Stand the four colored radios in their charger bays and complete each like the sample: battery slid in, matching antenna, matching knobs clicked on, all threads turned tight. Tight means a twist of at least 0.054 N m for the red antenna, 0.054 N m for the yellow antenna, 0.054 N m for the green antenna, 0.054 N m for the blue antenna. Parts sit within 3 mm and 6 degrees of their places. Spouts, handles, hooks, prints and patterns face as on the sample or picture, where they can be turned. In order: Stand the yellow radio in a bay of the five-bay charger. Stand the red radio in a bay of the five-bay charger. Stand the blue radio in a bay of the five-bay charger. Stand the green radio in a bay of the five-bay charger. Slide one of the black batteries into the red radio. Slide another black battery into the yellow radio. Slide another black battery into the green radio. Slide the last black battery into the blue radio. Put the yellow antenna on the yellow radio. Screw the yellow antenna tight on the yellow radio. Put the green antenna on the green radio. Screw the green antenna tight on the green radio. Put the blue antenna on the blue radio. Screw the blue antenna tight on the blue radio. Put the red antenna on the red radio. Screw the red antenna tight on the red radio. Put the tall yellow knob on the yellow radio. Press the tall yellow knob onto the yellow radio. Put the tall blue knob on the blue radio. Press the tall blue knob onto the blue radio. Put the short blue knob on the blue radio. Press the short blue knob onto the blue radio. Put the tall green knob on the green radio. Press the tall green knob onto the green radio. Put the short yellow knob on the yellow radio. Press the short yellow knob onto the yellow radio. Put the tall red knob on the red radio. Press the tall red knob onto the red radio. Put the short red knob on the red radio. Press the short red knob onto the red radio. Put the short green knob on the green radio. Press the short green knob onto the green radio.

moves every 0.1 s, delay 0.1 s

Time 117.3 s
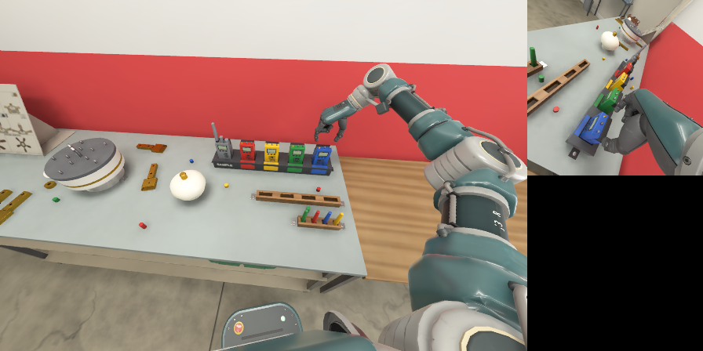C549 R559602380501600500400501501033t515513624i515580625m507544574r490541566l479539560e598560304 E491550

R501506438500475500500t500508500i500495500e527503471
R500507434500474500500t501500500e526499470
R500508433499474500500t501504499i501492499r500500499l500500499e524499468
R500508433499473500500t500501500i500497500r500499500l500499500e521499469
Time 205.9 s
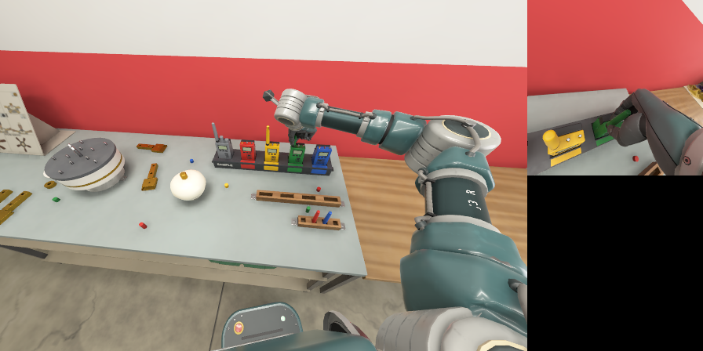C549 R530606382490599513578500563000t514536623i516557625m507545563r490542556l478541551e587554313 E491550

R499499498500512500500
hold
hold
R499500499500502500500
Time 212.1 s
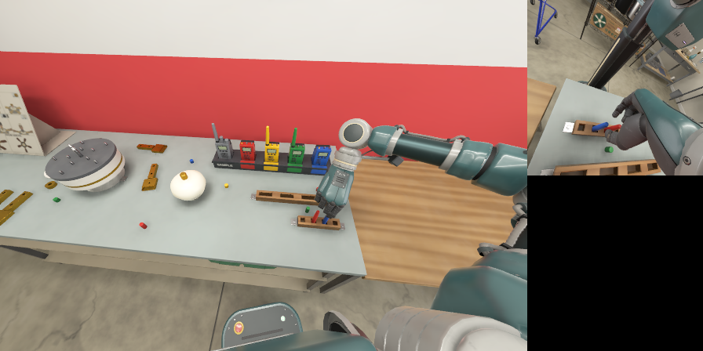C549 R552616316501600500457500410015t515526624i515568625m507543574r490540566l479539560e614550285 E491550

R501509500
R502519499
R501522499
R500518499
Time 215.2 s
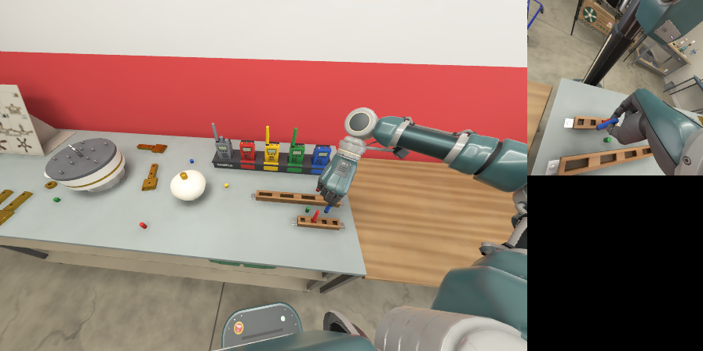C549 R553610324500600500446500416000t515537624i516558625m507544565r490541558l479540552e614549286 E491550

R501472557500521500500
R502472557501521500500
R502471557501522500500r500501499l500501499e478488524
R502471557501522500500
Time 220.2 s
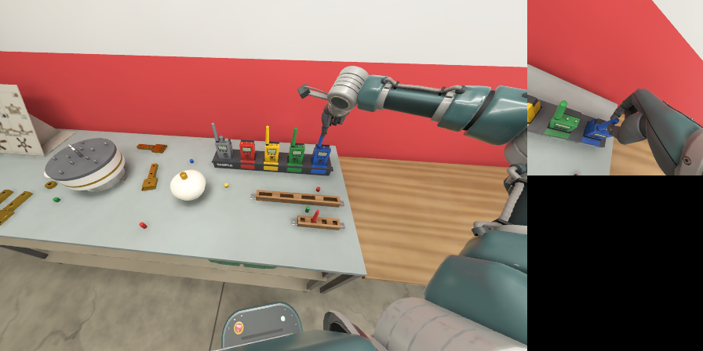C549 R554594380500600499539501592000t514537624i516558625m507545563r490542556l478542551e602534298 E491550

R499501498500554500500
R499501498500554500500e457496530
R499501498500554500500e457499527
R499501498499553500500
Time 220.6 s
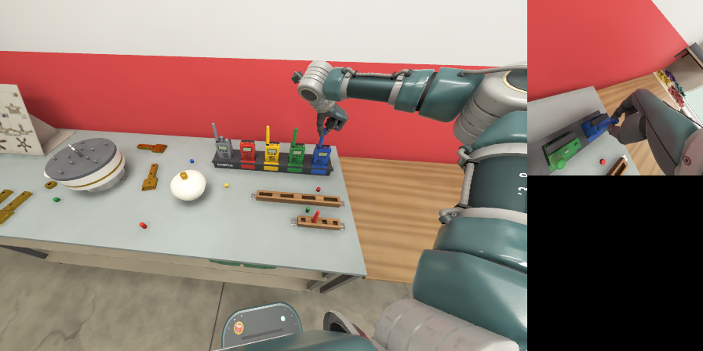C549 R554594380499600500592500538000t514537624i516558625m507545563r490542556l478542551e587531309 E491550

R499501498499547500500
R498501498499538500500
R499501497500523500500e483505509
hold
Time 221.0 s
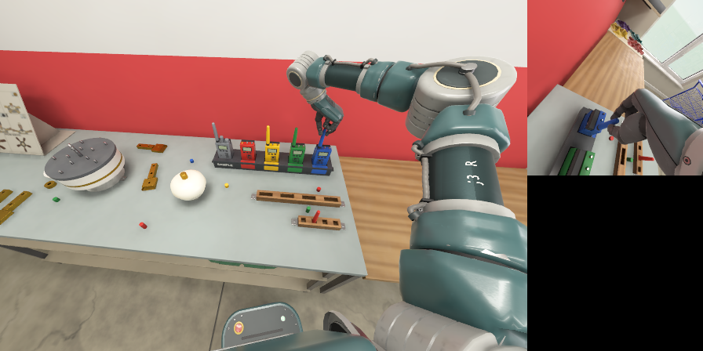C549 R554594380500600500596500473000t514537624i516558625m507545563r490542556l478542551e573534317 E491550

R499500498500502500500t504512496r500501500
hold
hold
R499501499500498500500t503510497i502490497
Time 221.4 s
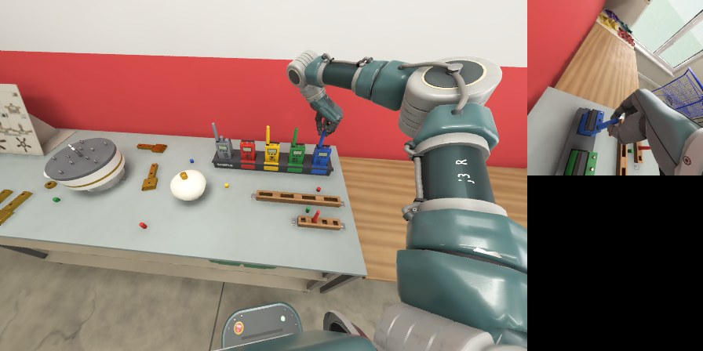C549 R554594380500600500594500465000t515537624i516558625m507545563r490543556l478542551e571533318 E491550

R499501499501494500500t501504499i501496499
R499500498502486500500t500499500i500501500
R500501498504475499500
R500501498506463499500t500498500i500501500
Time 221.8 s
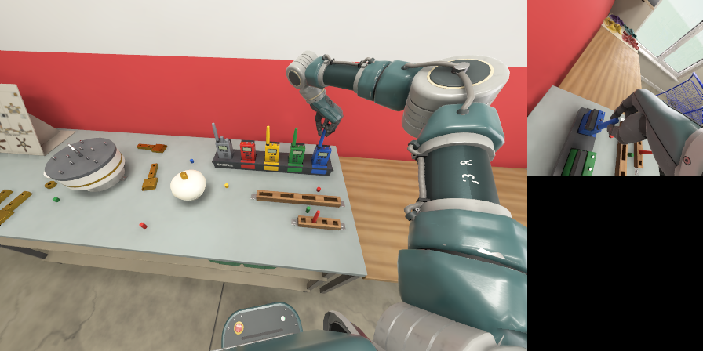C549 R554594380500600501597500475001t515536624i516559625m507545563r490543556l478542551e574533317 E491550

R500500498506453500500t500498500i500502500e540493476
R500501498506449502500t500494500i499505500m500500501r500499501l500500501
R501503498505448502500t500493500i499506500m500498504r500498503l500498504e547504467
R501506499505448503500m499499507r500497504l500499503
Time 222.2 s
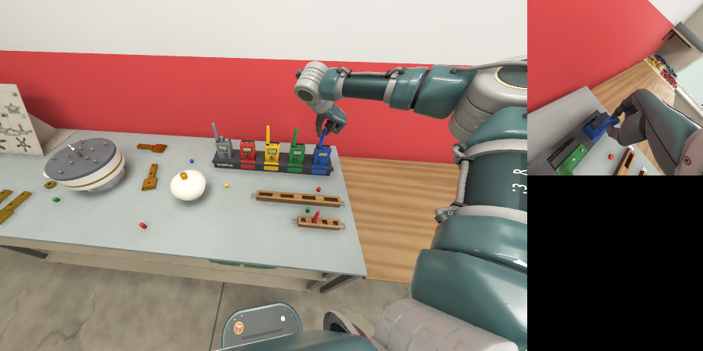C549 R554595380498600507596500528004t515534624i516561625m507545563r490543556l478542551e589530307 E491550

R500507500504448504500m499500504r500499506l500499504
R500508500502450503500m500500502e535518467
R500507500501451501500m500500502r500499503l501498504e525513473
R500505501501456501500r500500502
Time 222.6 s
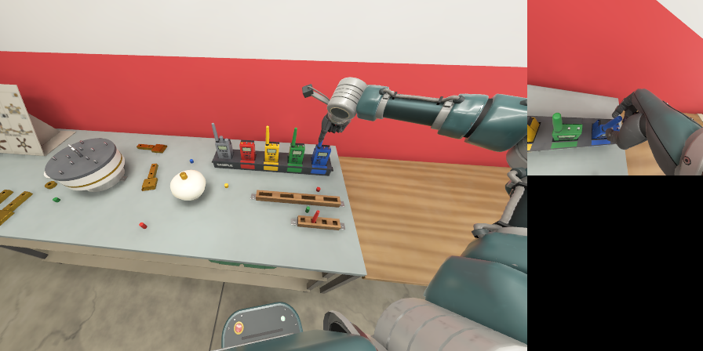C549 R554599380486599506542501591012t514528624i515567625m506544569r490541563l478540556e606536294 E491550

R500505501501461501500m500500502r500500502l501499503
R500505501501464501500t501499500m500500502r500500502
R500505501500464500500m500500502
R499504501500464500500m500500502r500500501e497516508
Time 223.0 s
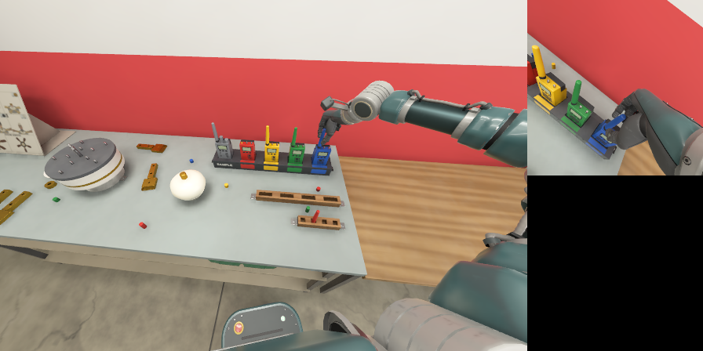C549 R554601380485599497484500599012t515527624i515567625m506543571r490540565l479539559e611540288 E491550

R498504500501463500500m500500502e495523511
R499506499501460500500
R499507499500456500500m500501502
R497505499500452500500
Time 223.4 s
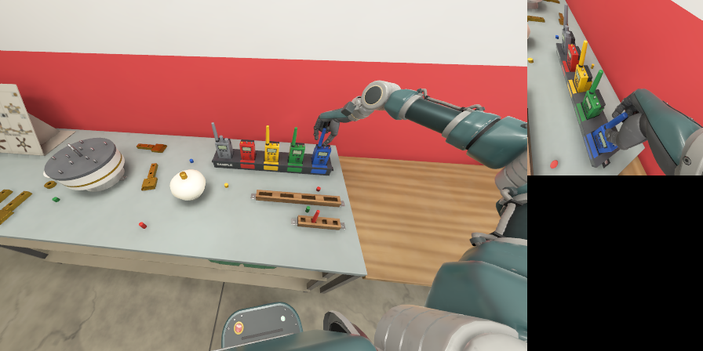C549 R554603380488599490435500576013t515527624i515567625m506543573r490540566l479539560e609548293 E491550

R496503499500449500500
R497501498501454500500
R497500498501462500500
R499498497500476500500e470508520
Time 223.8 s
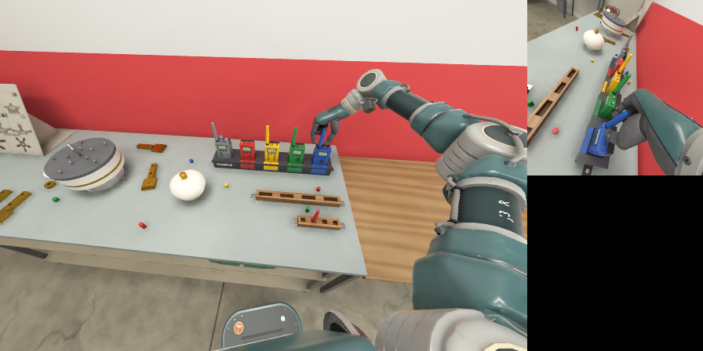C549 R553605380496599485403500524013t515527624i515567625m507544575r490540566l479539560e595553307 E491550

hold
R500500498500498499500
hold
Rt500501500i500498500
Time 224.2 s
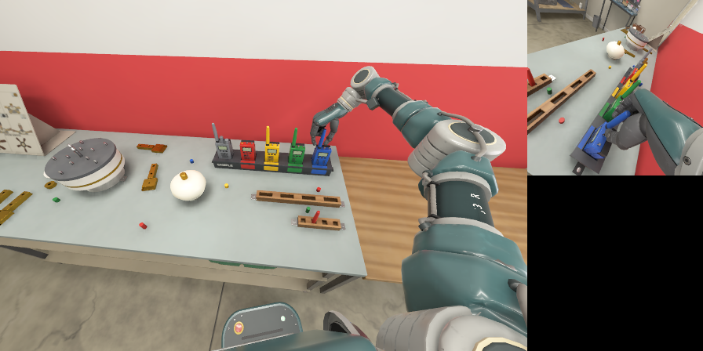C549 R554605380500599484400499496013t515527624i515567625m507544575r490540566l479539560e588555311 E491550

R500499499t499504500i500495500
R501499498500501499500i500495500
R501499498t500504500i501494500
Rt501504500i501494500
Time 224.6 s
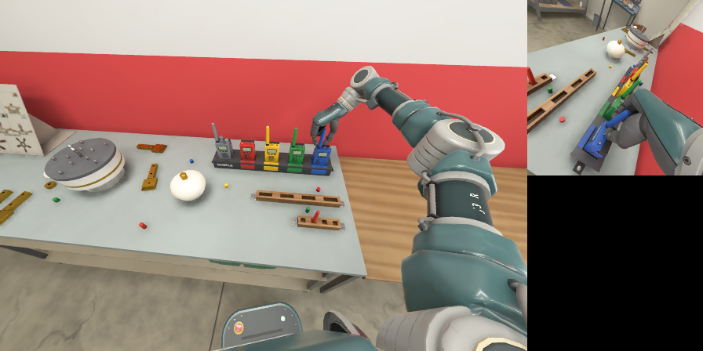C549 R554605380501599484400500496008t515530624i515563626m507544575r490540566l479539560e588555311 E491550

Rt500504500i500494500
R499499498500501500500t500504500i500500499
R499500498500507500500t500501500i501497499
R500501499500515500500t501506498i502490497m500500498r500500499l500500499
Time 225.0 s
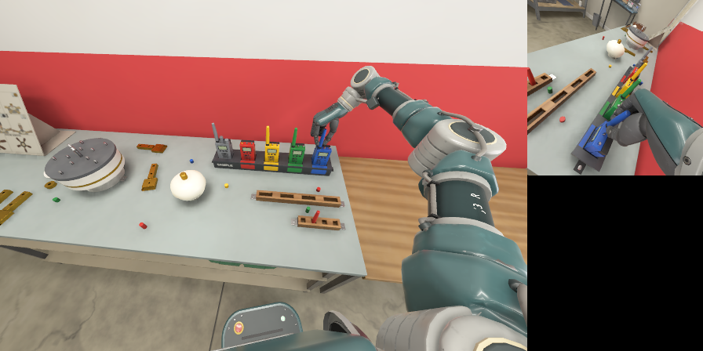C549 R554605380501599484400500497003t515533625i516559626m507544575r490540566l479539560e589555311 E491550

R501500499501526500500t501511496i502484495m500500497r500500497l501500497
R501500498501536500500t502515495i503483494m500500497
R502500498501544500500m500500497r500500497l501501497e537496466
R501501498500549500500i502485494m500500497r500500497l501500497
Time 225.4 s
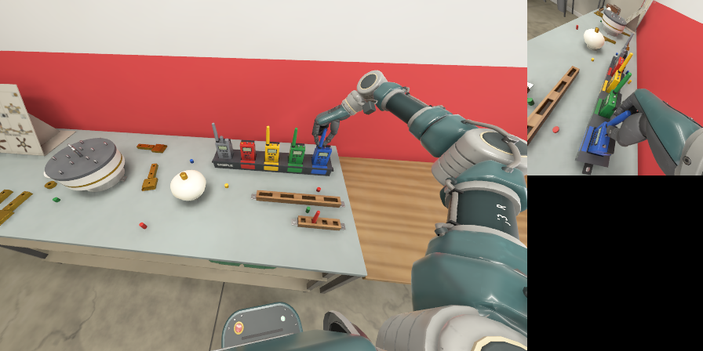C549 R554605380496599485405501532001t515534624i516557625m507544572r490540564l479539557e599555303 E491550

R500500498500547500500m500500497r500500497l500500498
R500500498501542500500m500500497r500500497l500500498
R500501498501539500500e512491483
R500500498501538500500t503515495m500500497r500501497l500501498
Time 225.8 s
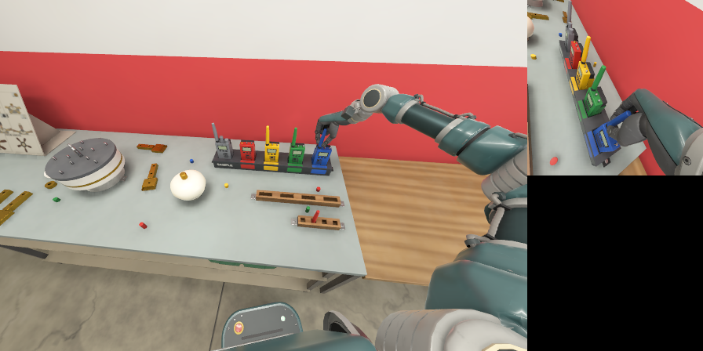C549 R554605380488599491445501583001t514534624i516557625m507544568r490540560l479539554e610552291 E491550

R500500498500538500500
R500500497500539500500m500500497l500501498
R499500497500542500500m500500497r499501499
R499500498501545500500
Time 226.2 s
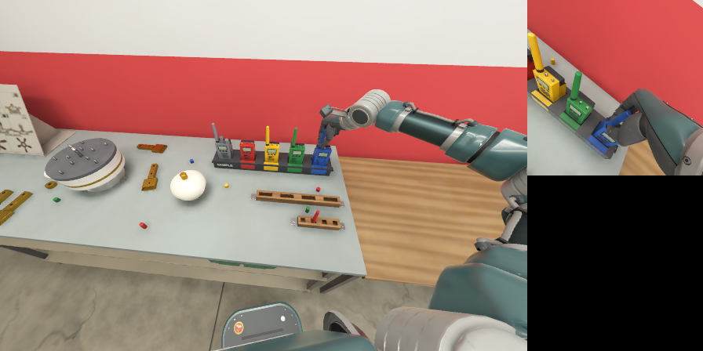C549 R554606380485599499497501600001t515534624i516557625m507544565r490541557l479540552e612550289 E491550

R499500498501548500500
R498500498500550500500m500501499r500501499l500501499
R498500498500551500500e470497533
R498500498500551500500
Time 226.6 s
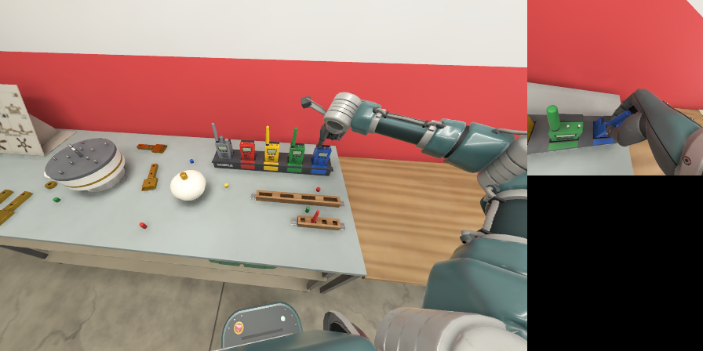C549 R554606380488599509560500580001t515534624i516557625m507545563r490542557l478541551e605549297 E491550

R497500498500552500500e462499533
R497500498500550500500
R497499498500543500500
R497499498499534500500
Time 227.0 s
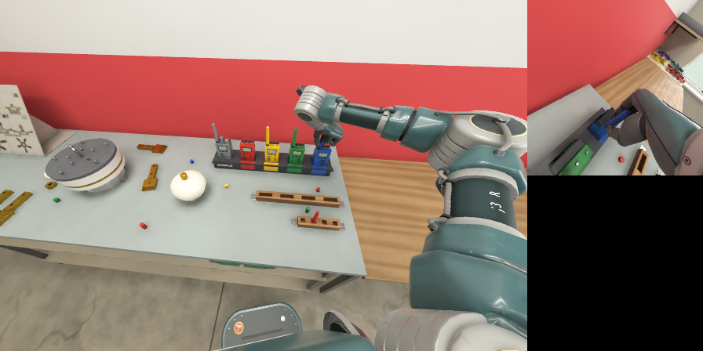C549 R555606380497599516598500518002t515534624i516557625m507545562r490542556l478542551e591549310 E491550

R498500498499520500500
hold
hold
hold
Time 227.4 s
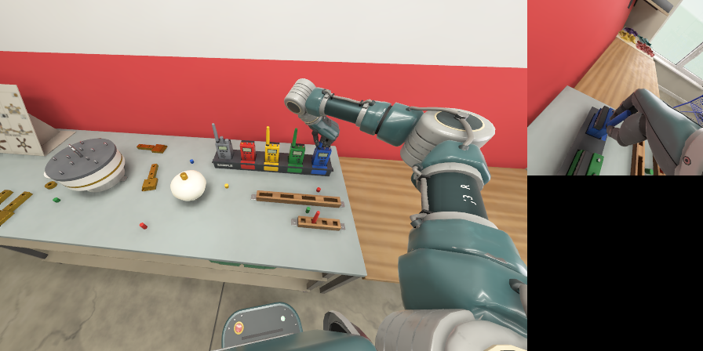C549 R555606379503599515599499486002t515534624i516557625m507545562r490542556l478542551e583551315 E491550

R499500499500498500500t503511497i502490497r500501500
R499500499500494500500t501503499i501497499r500501500
R499499499500485500500t500499500i500501500r500499500e511495493
R500499499500475500500t499498500r500499500
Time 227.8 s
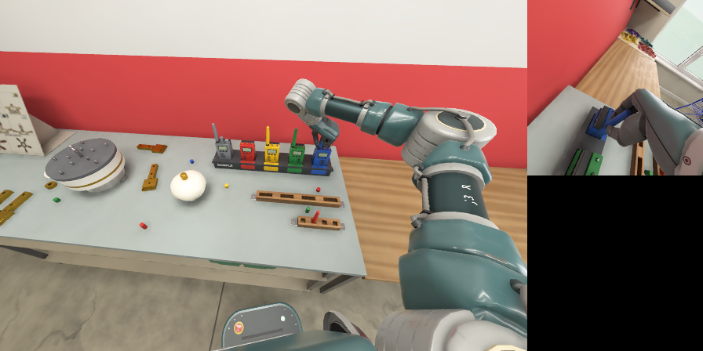C549 R554606379502599515599499490002t515534624i516557626m507545562r490543556l478542550e584551314 E491550

R501499499500462500500t499498500i499501500
R501500500500451500500t499498500i499502500e537496472
R501499500500446500500t500494500i499508499m500500502r500500502l500499501
R500498500500445500500t500496500m500499505r500500504l501498505
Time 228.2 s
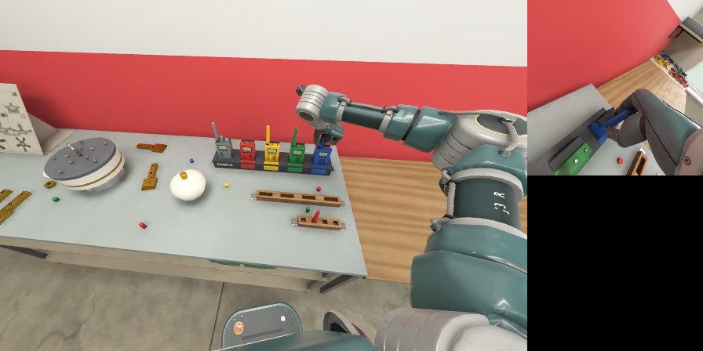C549 R555605380494599514591500541006t515531624i516560626m507545562r490542556l478542550e596548306 E491550

R500498500500444500500i500505500m500498508r500499503l500499504e534503464
R500499501500445500500m500499504r500499506l501498504
R500499501500451501500m500498504l500499504e519499475
R500499501500457501500m499499503r500500504l501499504
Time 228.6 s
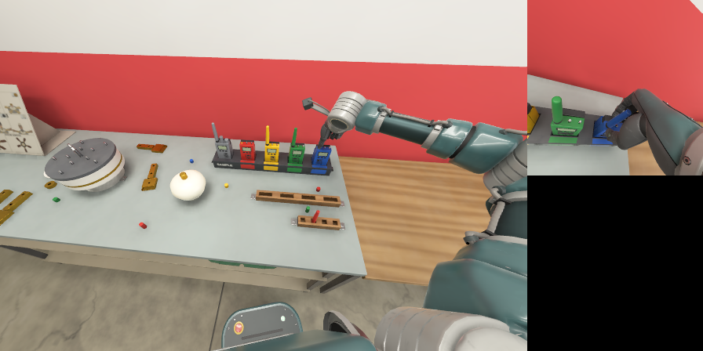C549 R554606380487599504534500594013t515527624i515567625m507543569r490541561l478540555e609549293 E491550

R499498501500461501500r500500502
R499498501501462501500m500500502r500500502
R499498501501463501500m500501502l500500501
R499499500501462500500
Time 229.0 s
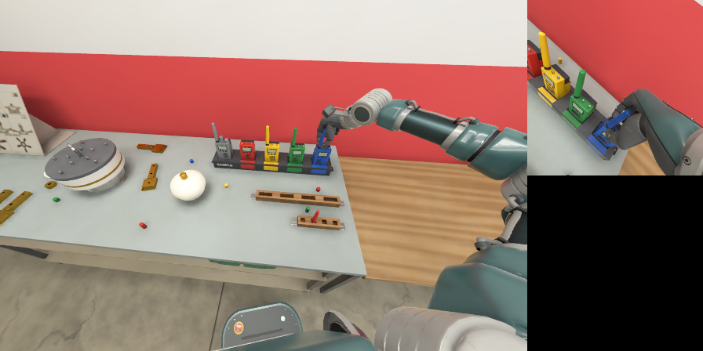C549 R554605380485599495475501597012t514527624i515567626m506542572r490540565l479539559e612550289 E491550

R498499500500459499500
R498499499500456500500m500501501
R497499499500452500500
R497499499500448500500e461520538
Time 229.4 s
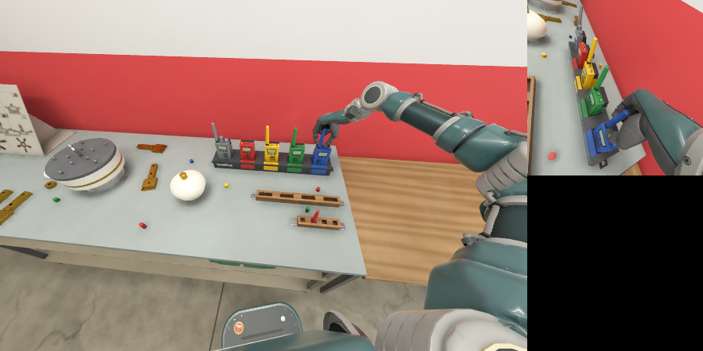C549 R554605380490599488426501567013t515527624i515567626m506543574r490540566l479539560e607553295 E491550

R496499498500451500500
R497501497499460500500
R498498498500474500500
hold
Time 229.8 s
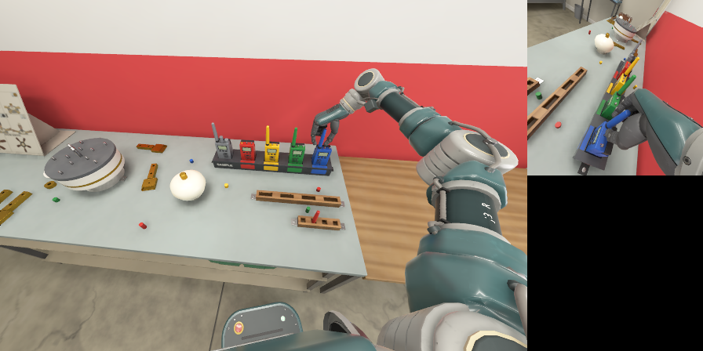C549 R554605380499599484400500506013t515527624i515567625m506544574r490540566l479539560e591558309 E491550

hold
R501499498500500499500
hold
Ri500499500
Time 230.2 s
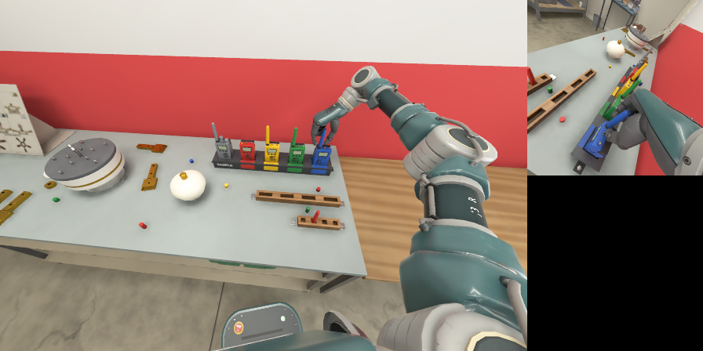C549 R554605380500599484400500496013t515527624i515567625m506544574r490540566l479539560e588558312 E491550

Rt501505500i500495500
R500499498
Rt500504500i500495500
R500500498500501500500t500504500i500494500
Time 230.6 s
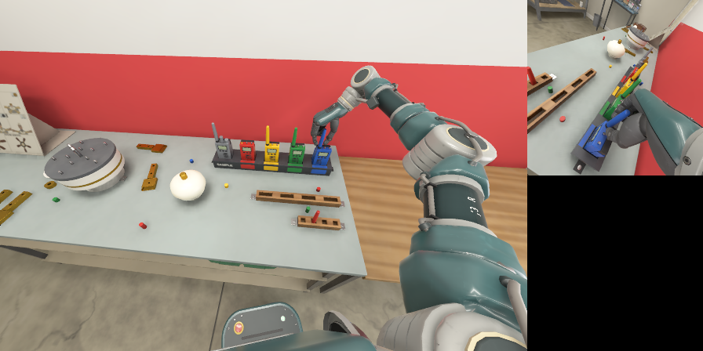C549 R554605380501599484400500496009t515530624i516564626m506544574r490540566l479539560e588558312 E491550

R499500498
Rt500504500i500499499
R500499498500506500500t500501500i501496499
R500500498500514500500t501506498i502491497m500500499r500500499l500501499
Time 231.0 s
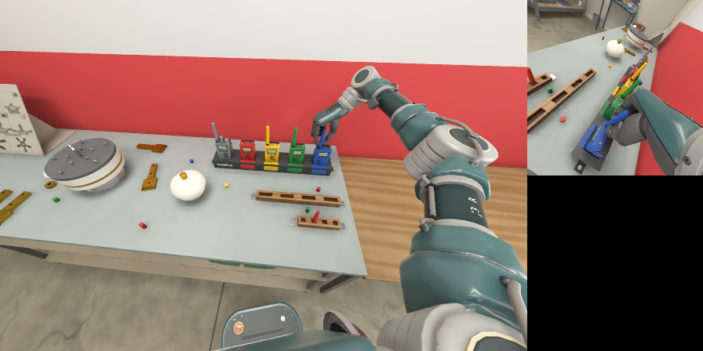C549 R554605380501599484400500497003t515534624i516560626m506544574r490540566l479539560e588558311 E491550

R500500498500525499500t501512496i502485496m500500497r500500497l501500497e525499482
R501501498501535499500t502515495i503483494l501501497
R502500498501544500500m500500497r500500497
R502501498501549500500t502515495m500500497r500500497l501500498
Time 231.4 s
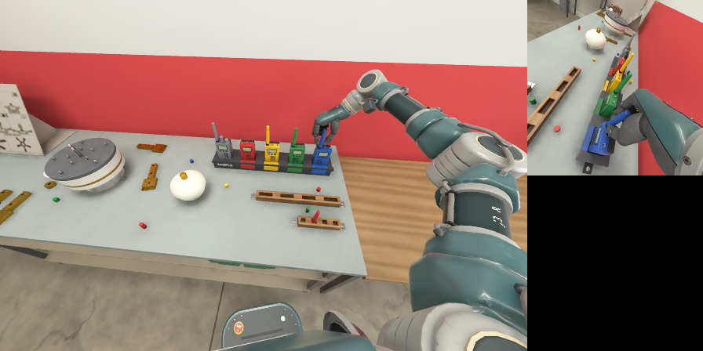C549 R554605380496599485405501530001t515535624i516557626m506544572r490540563l479539557e599558303 E491550

R501501498501548500500i501484494m500500497l500500498e527491470
R500501498501543500500t503514495m500500497r500500497l500500498
R500501498500540500500
R501501498500540500500t504515495m500500497r500501497l500501498
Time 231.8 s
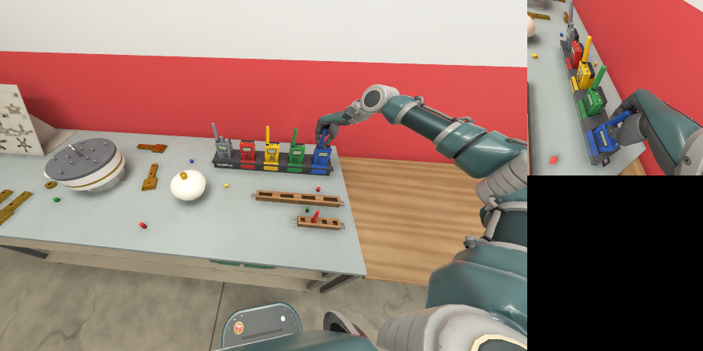C549 R554605380488599491444501583001t514535624i516557626m506544568r490540560l479540555e610555291 E491550

R501500498501540500500
R500501497501541500500
R499501497500542500500i503485494m500500497r499501498l500501498
R499500498500545500500
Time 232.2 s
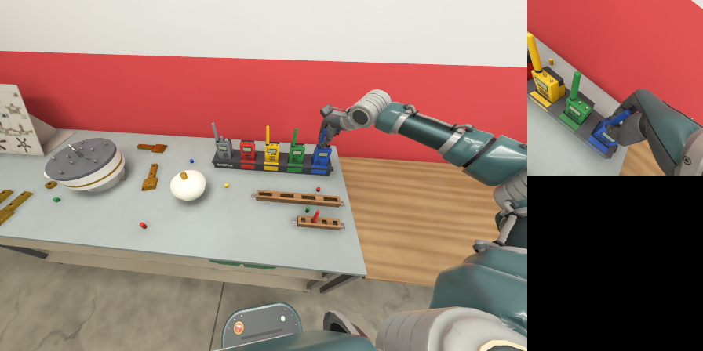C549 R555605380485599499491500600001t515534624i516557626m506544566r490541558l479540553e613554288 E491550

R499500498500548499500
R498500497500550499500
R498500498500551500500e470499534
R498500498500552500500
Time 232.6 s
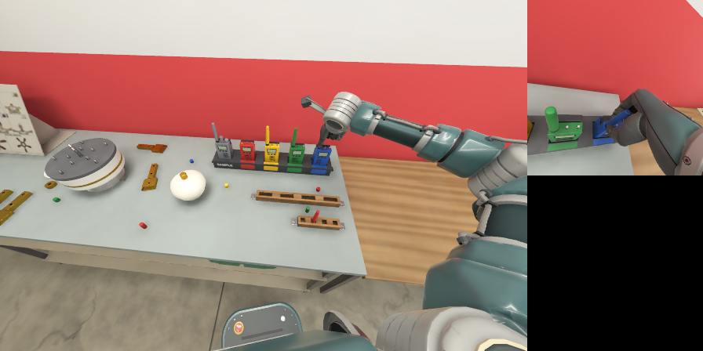C549 R555606380488599510562500579001t516534624i517557625m507544563r490542556l478541551e606554297 E491550

R497500498500552500500
R497500498499550500500
R497500497499543500500e465497525
R498500497499533500500e473489518
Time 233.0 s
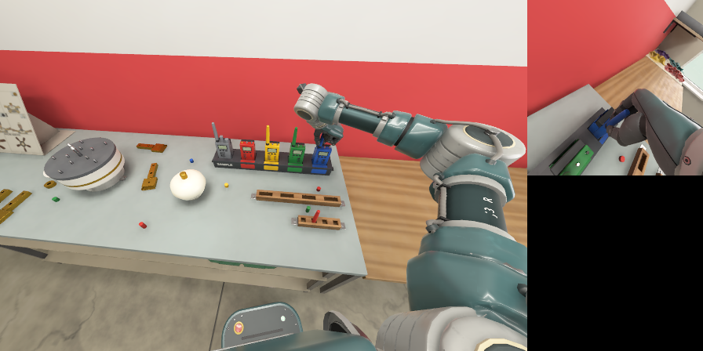C549 R555605380497599516599500517001t515534624i517557625m507544563r490542556l478541551e591555310 E491550

R499499498500518499500
hold
hold
R499500499499498500500t503514495i501487495m500501500r500501500
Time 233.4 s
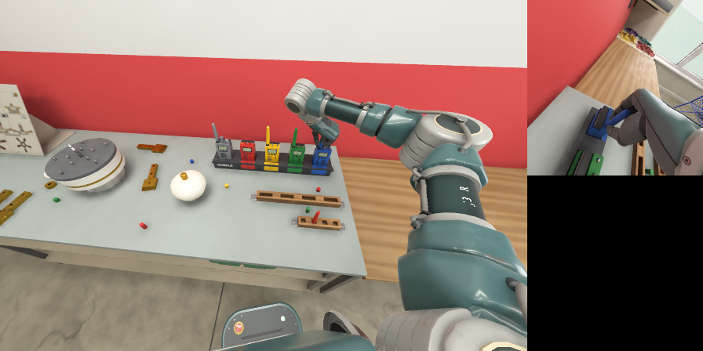C549 R555606379503599516599499486001t515534624i517557625m507544563r490542556l478541551e584553314 E491550

R499500499500494500500t501506498i500494498
R500500499500485500500t500499500i501500500m500499500r500499500
R500499499500475500500i501501500m500499500r500499500
R501499499500462500500t500499500i501502500
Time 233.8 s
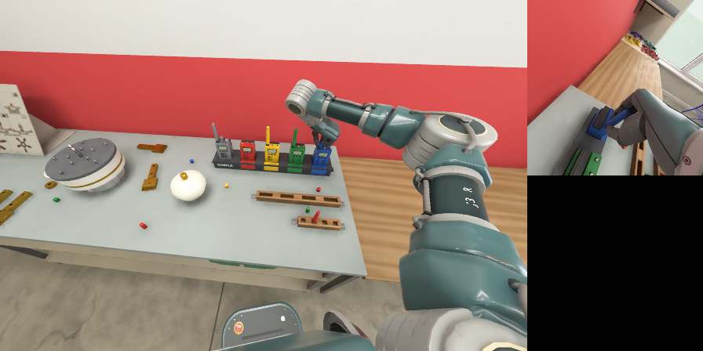C549 R555606379501599516600499496003t516533624i517558626m507545563r490542556l478541551e586553313 E491550

R501500500500451501500t500498500i500502500e537487471
R501499500500446500500t499496500i499503500
R500498499500444500500t499493500i498507500m500500505r500500503l500500503
R500498500500444500500t499496500m500499507r500499503l500499503
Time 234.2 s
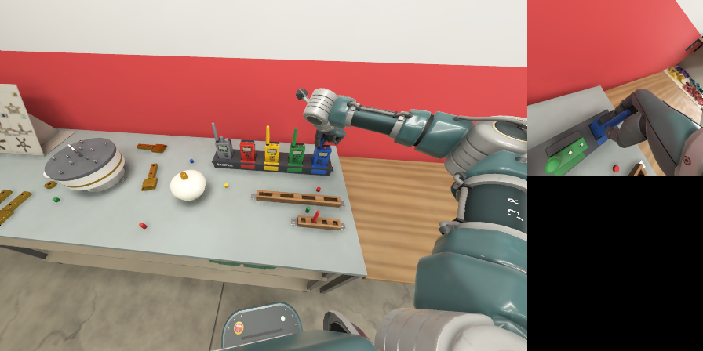C549 R555606380492599513582500558007t516530624i517560626m507544563r490542556l478541551e600549303 E491550

R500498501500445500500m500500507r500499507l501498506
R499498501500450500500t500501500l500499503e518502476
R499499501500456501500m500501503l500500503
R499498501500459501500r500500502l500500502
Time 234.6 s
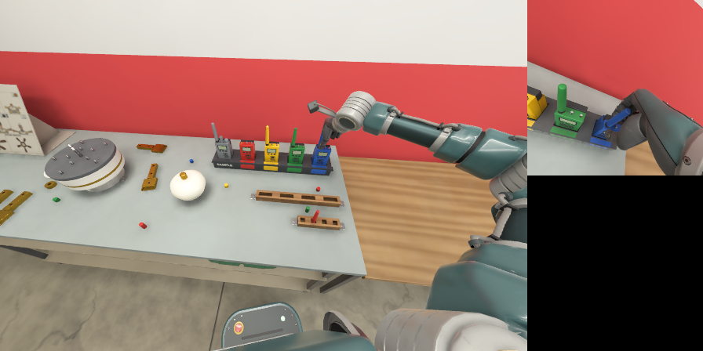C549 R554606380486599502517501598014t515526624i515567626m507543571r490540563l478540556e611551290 E491550

R499498501501460501500m500500502r500500502
R499497501501461501500m500500502r500500502
R499499500500461501500l501500501
R498498500500459500500
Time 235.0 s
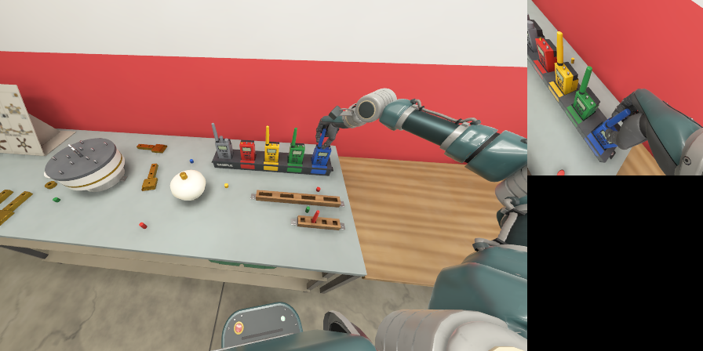C549 R555606380486599493460501592013t515527624i515567626m507544573r490540565l478540558e612552289 E491550

R497499500500457500500e480515524
R497499499500453500500
R497500499500449500500
R497498499500452500500
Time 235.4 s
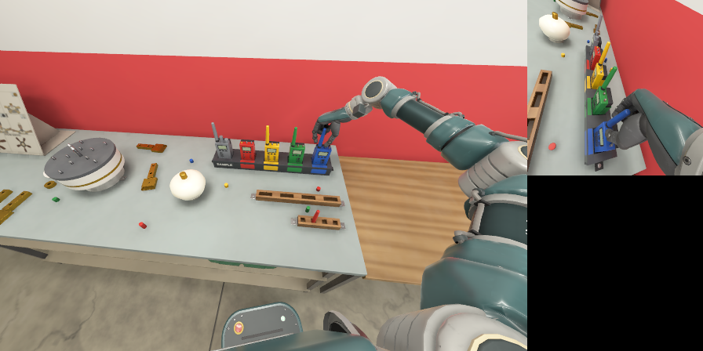C549 R554605380493599486414501551013t515527624i515567626m507544574r490540566l479540559e604556299 E491550

R497499498500460500500
R498498497500476500500
R499499497500490500500
R500499498500498499500
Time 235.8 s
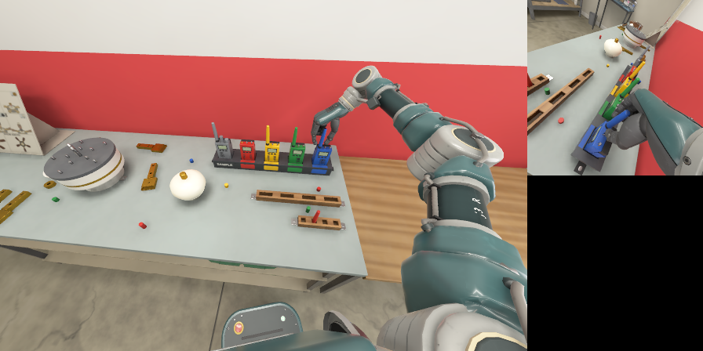C549 R554605380500599484400500498013t515527624i515567626m507544574r490540566l479540559e589558311 E491550

hold
Rt500502500i499498500
Rt500505500i500494500
hold
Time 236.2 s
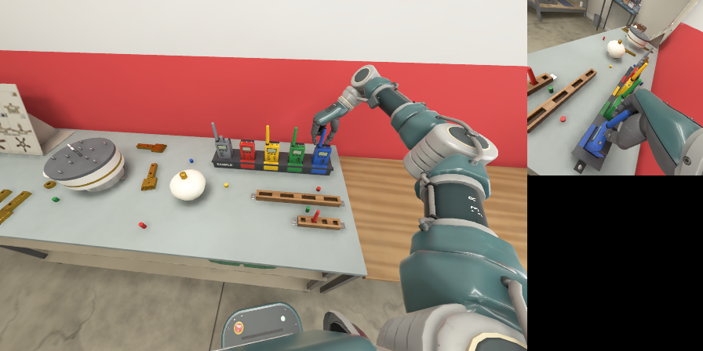C549 R554605380501599484400500496012t515527624i515566626m507544574r490540566l479540559e588558312 E491550

Rt500504500i501493500
Rt500504500i501494500
R500499499501501500500t500504500i501494500
R500499499501502500500t500504500i500499499
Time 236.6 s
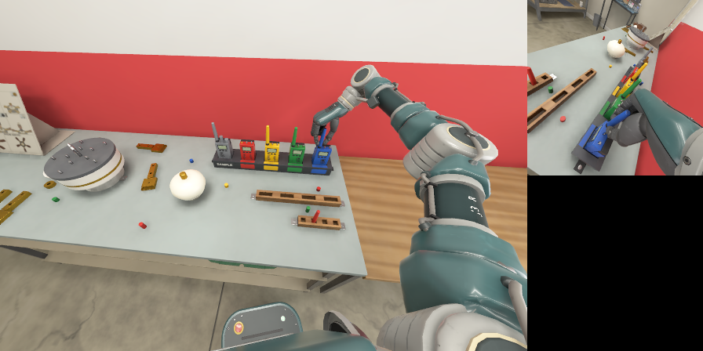C549 R554605380501599484400500496004t515533624i516559626m507544574r490540566l479540559e588557312 E491550

R500500498500507500500t500504498i501493497
R500501498500514500500t501510496i502487495m500500497r500500497l500500498e514500491
R501501498500526499500t502515494i503481493
R502501498500537499500t502515495i503483494m500500497r500500497l501500497
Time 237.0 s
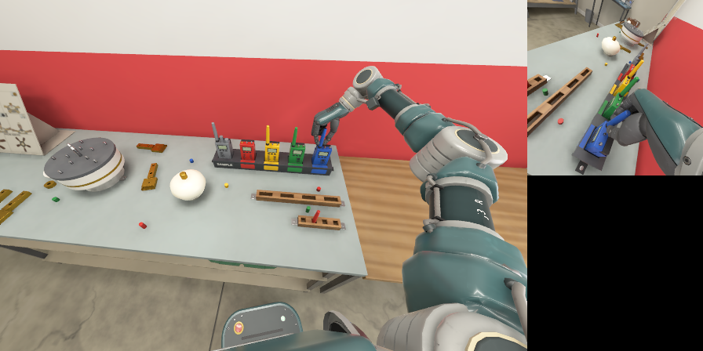C549 R554605380500599484400500503002t515534624i516558626m507544574r490540566l479540559e592558309 E491550

R502501498501545500500m500500497r500500497e537497467
R502501498501549500500m500500497l501501498
R501500498501547500500m500500497r500500497l500500498
R501501498501543500500
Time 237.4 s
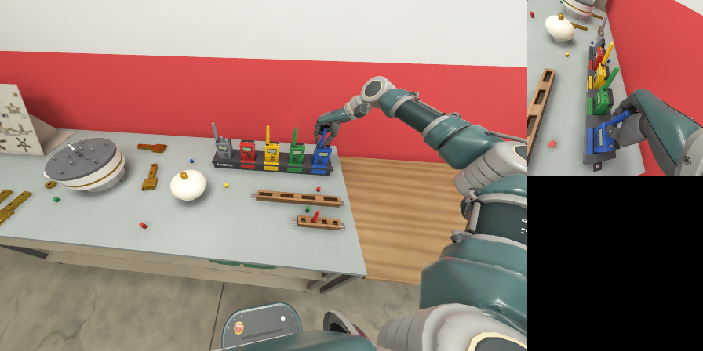C549 R554605380493599487417501555001t515535624i517557626m507544570r490540562l479540556e606556296 E491550

R500501498501540500500m500500497r500501497l500500498
R500501498501539500500
R500501498501539500500t503515495m500500497r500501498l500501498
R500501498500541500500
